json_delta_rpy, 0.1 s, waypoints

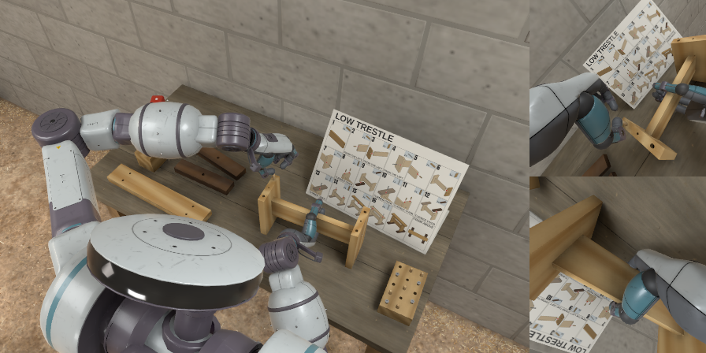R 676 20 98, 98 8 16, 16 2 -99, 25, tips 21 29 150, 30 81 151, 7 66 151. L 669 159 205, 5 6 -100, -90 43 -2, 7, tips 24 -39 133, 27 -78 135, 9 -54 93. Base. Camera -73 -300 1222, 53 36 -77, 51 -86 -4

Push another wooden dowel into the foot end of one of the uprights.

{"right": {"position": {"x": -0.5, "y": 0.3, "z": 0.8}, "rotation": {"roll": -1.2, "pitch": -0.3, "yaw": 0.1}, "grip": 0.09, "thumb": {"thumb_x": 3.8, "thumb_y": 42.9, "thumb_z": -14.9}, "index": {"index_x": -0.7, "index_y": -15.9, "index_z": -3.2}, "middle": {"middle_x": 0.2, "middle_y": -8.2, "middle_z": -3.1}}, "left": {"position": {"x": 3.7, "y": -2.7, "z": -3.4}, "rotation": {"roll": -3.1, "pitch": 2.5, "yaw": 0.4}, "grip": 0.07, "thumb": {"thumb_x": 0.1, "thumb_y": -0.1, "thumb_z": 0.0}, "index": {"index_x": 0.2, "index_y": -1.0, "index_z": 0.0}, "middle": {"middle_x": 0.0, "middle_y": -0.1, "middle_z": 0.2}}, "base": {"forward": -0.2, "left": 0.4, "turn_left": 0.0}}
